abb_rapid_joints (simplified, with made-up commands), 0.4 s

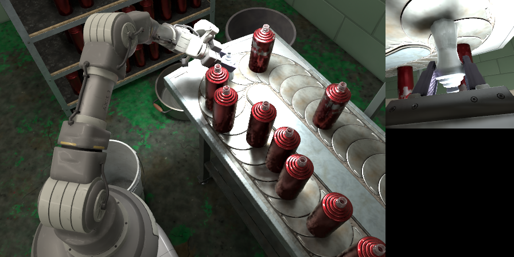R joints -49 61 -17 78 -64 33 118, 652 309 838, 73 -26 -63, 34 94 1, 48. Torso joints 68. Camera 119 -348 1717, 27 47 -84, 85 -52 -2
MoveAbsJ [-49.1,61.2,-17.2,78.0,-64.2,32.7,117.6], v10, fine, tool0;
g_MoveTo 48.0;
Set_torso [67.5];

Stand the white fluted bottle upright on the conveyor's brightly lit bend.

MoveAbsJ [-49.0,61.3,-17.2,77.9,-64.1,32.7,117.6], v10, fine, tool0;
g_MoveTo 76.0;
